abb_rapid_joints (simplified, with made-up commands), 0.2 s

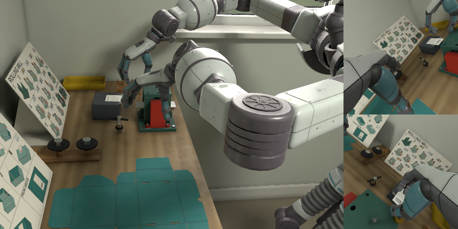R joints 129 56 -111 105 76 -44 33, 778 -218 177, 3 3 -100, 91 42 4, 45, tips 30 25 153, 34 90 154, 9 90 154. L joints 118 50 -95 126 50 -68 70, 679 82 201, 13 -4 -99, -96 25 -13, 119, tips 21 13 152, 34 -129 154, 9 -130 155. Torso joints 464. Base. Camera 504 1159 758, 8 -88 -47, -99 -11 5
T_ROB_R: MoveAbsJ [129.4,55.7,-110.9,105.1,76.2,-44.2,32.6], v10, fine, tool0;
T_ROB_R: g_MoveTo 44.6;
T_ROB_R: Set_thumb [30.4,25.3,152.9];
T_ROB_R: Set_index [34.0,90.2,154.3];
T_ROB_R: Set_middle [9.0,90.4,154.1];
T_ROB_L: MoveAbsJ [118.4,50.2,-94.5,125.6,49.5,-67.5,70.0], v10, fine, tool0;
T_ROB_L: g_MoveTo 119.0;
T_ROB_L: Set_thumb [21.1,12.6,152.2];
T_ROB_L: Set_index [33.5,-129.1,153.6];
T_ROB_L: Set_middle [8.9,-129.9,154.9];
Set_torso [463.8];
Set_base [0.0,0.0,0.0];

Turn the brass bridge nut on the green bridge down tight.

T_ROB_R: MoveAbsJ [129.1,57.1,-110.6,104.2,77.8,-43.8,29.2], v80, fine, tool0;
T_ROB_R: g_MoveTo 42.9;
T_ROB_R: Set_thumb [19.3,27.2,153.2];
T_ROB_R: Set_index [34.1,90.2,154.2];
T_ROB_R: Set_middle [9.0,90.5,154.1];
T_ROB_L: MoveAbsJ [118.5,50.0,-94.5,125.6,49.5,-67.7,70.1], v10, fine, tool0;
T_ROB_L: Set_thumb [21.3,12.1,152.7];
T_ROB_L: Set_index [33.5,-129.8,153.9];
T_ROB_L: Set_middle [8.9,-129.7,154.9];
